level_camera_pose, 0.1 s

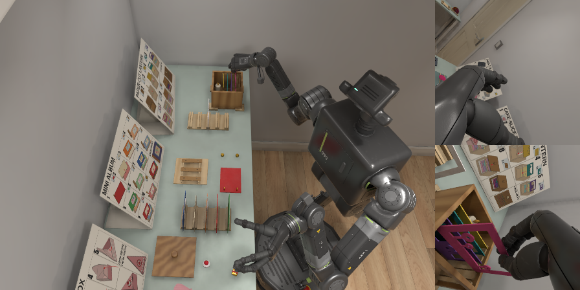R 110 1190 1386, -9 81 58, -100 -8 -4, 0, tips 14 41 123, 23 53 125, 7 53 125, -10 43 56, -22 42 51. L 68 897 375, -100 0 3, 3 5 100, 96, tips 15 12 123, 21 -106 124, 4 -106 125, -13 -107 122, -28 -104 102. Base. Camera 1393, 1 79 61, 100 -1 0
R527798596491581558400492496000t500500500i500500500m500500500r500500500l500500500 L517724344400500503503505600096t500500500i500500500m500500500r500500500l500500500 B500500500

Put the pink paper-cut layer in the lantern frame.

R528798596t501517493i498491497m499490495r500499500
